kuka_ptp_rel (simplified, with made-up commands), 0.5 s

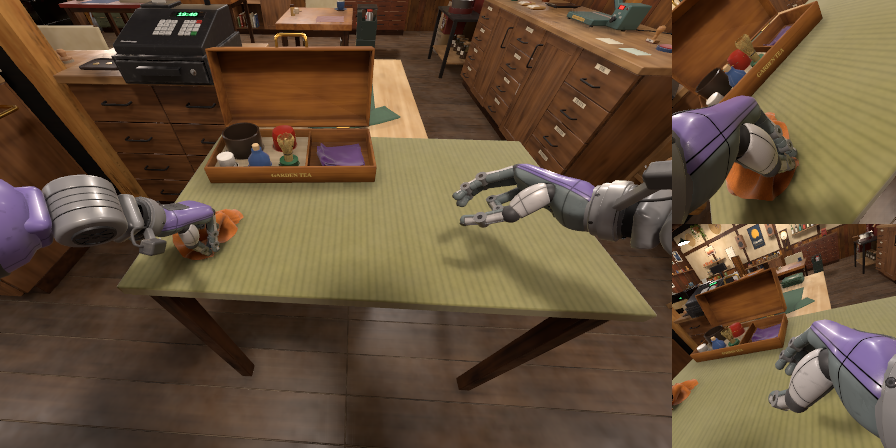R joints 124 87 -103 129 77 -21 72, 474 -182 166, 9 78 -62, 99 -11 0, 30, tips 15 24 125, 24 69 126, 6 70 125, -10 40 66. L joints 130 74 -123 118 54 -36 42, 491 274 19, 1 0 -100, -95 33 -1, 0, tips 15 -38 125, 24 -48 125, 7 -49 126, -10 -40 60. Torso joints 363. Base. Head 3 48. Camera 185 4 441, 67 3 -74, 5 -100 0

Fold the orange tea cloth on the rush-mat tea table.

L: PTP_REL {A1 0.61, A2 0.05, A3 0.32, A4 0.08, A5 1.53, A6 -0.74, A7 -1.03}
L: SET_ring({ring_x 0.0, ring_y -1.4, ring_z -3.8})
